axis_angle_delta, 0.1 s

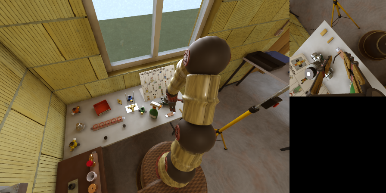R 413 -262 142, 4 -30 -95, -75 62 -22, 44. Base. Camera 45 160 941, 57 -23 -79, -38 -93 0

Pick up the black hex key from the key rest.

position: 1.3 -0.2 -0.6; rotation: 0.52 0.16 -0.84 11.9
base: 0.0 0.0 0.0
